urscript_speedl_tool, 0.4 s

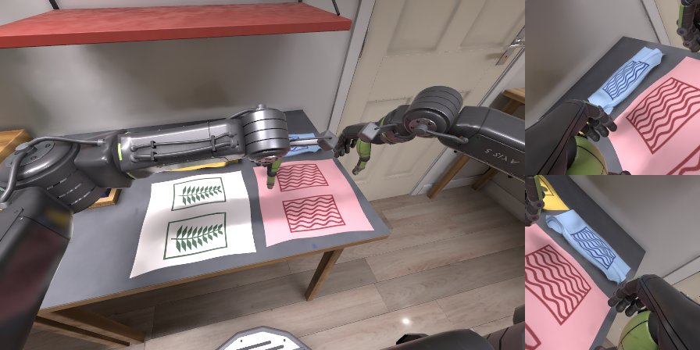R 223 363 412, -2 100 3, -37 -3 93, 55, tips 15 12 124, 21 82 126, 4 82 126, -13 82 122, -28 85 109. L 17 362 367, 0 100 6, 2 6 -100, 55, tips 15 -12 124, 21 -82 125, 4 -82 125, -13 -83 122, -28 -83 109. Base. Head -12 45. Camera 426, 0 71 71, 100 0 0

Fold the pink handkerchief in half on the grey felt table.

speedl(in_tool([0.045, -0.065, 0.053, 0.07, -0.01, 0.07]), a=5) # right
rq_move(75) # right
set_thumb([0.000, -0.010, 0.000]) # right
set_index([0.000, 0.008, 0.000]) # right
set_middle([0.000, 0.008, 0.000]) # right
set_ring([0.000, 0.008, 0.000]) # right
set_little([0.000, 0.010, 0.000]) # right
speedl(in_tool([-0.024, 0.063, 0.054, -0.10, 0.00, 0.07]), a=5) # left
rq_move(74) # left
set_thumb([0.000, 0.010, 0.000]) # left
set_index([0.000, -0.008, 0.000]) # left
set_middle([0.000, -0.008, 0.000]) # left
set_ring([0.000, -0.010, 0.000]) # left
set_little([0.000, -0.013, 0.000]) # left
set_base([0.000, 0.000, 0.000])
set_head([0.00, 0.00])
